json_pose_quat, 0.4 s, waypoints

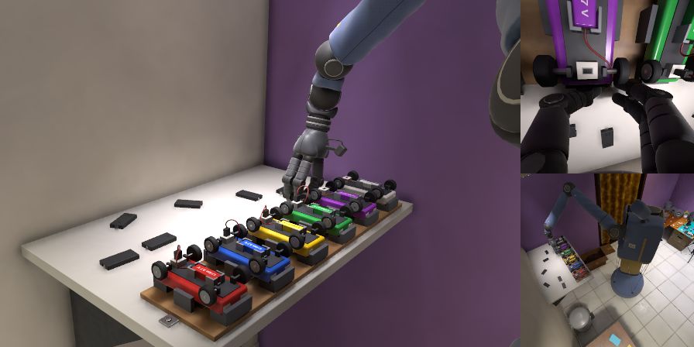R 213 -926 831, 18 16 -97, 63 74 24, 18, tips 0 -21 176, 15 19 178, -15 20 178. Base. Camera 356 109 1231, -4 -95 -31, -100 3 3
{"arm": {"position": [0.213, -0.926, 0.831], "rotation": [0.054, 0.344, 0.931, 0.108], "gripper": 0.018, "thumb": [0.000, -0.021, 0.176], "index": [0.015, 0.019, 0.178], "middle": [-0.015, 0.020, 0.178]}, "base": [0.000, 0.000, 0.000]}

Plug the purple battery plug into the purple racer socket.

{"arm": {"position": [0.213, -0.925, 0.830], "rotation": [0.063, 0.345, 0.928, 0.129], "gripper": 0.006, "thumb": [0.000, -0.016, 0.176], "index": [0.015, 0.012, 0.178], "middle": [-0.015, 0.012, 0.178]}}
